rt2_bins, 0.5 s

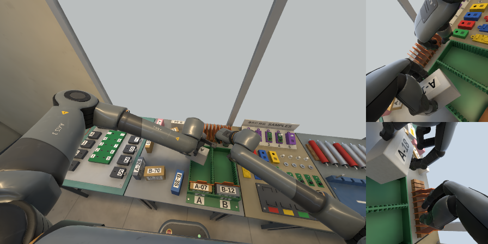R 527 -178 171, 23 -23 -95, 73 68 1, 13, tips 16 32 124, 25 61 125, 6 61 125, -13 40 67. L 467 -43 186, -22 9 -97, -89 38 24, 48, tips 17 -13 123, 26 -78 125, 6 -78 125, -14 -43 57. Base. Camera 130 6 742, 68 6 -73, 9 -100 0

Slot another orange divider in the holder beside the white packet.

0 209 163 127 142 148 227 221 128 128 128 128 128 128 128 128 128 128 128 128 74 107 89 133 139 191 166 128 128 128 128 128 128 128 128 128 128 128 128 128 128 128
